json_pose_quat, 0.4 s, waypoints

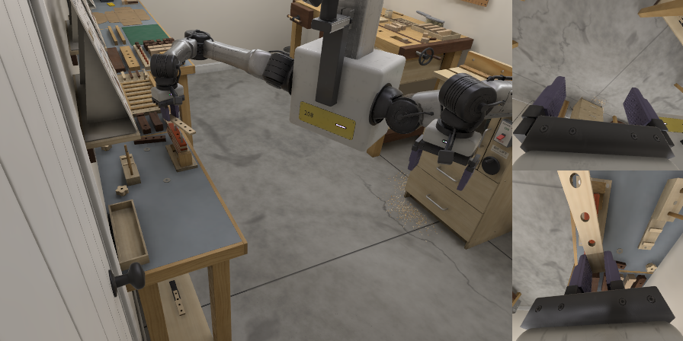R 377 -443 168, 1 0 -100, 99 -16 1, 23. L 322 410 316, 0 0 -100, 0 -100 0, 94. Base. Camera 1080 531 784, -62 -52 -59, -65 76 2
{"right": {"position": [0.377, -0.443, 0.168], "rotation": [0.002, 0.761, 0.649, 0.003], "gripper": 0.023}, "left": {"position": [0.322, 0.410, 0.316], "rotation": [0.001, 1.000, 0.001, 0.001], "gripper": 0.094}, "base": [0.000, 0.000, 0.000]}

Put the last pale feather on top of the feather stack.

{"right": {"position": [0.338, -0.489, 0.146], "rotation": [0.001, 0.842, 0.539, 0.001], "gripper": 0.000}, "left": {"rotation": [0.000, 1.000, 0.001, 0.000]}, "base": [0.001, -0.001, -0.001]}
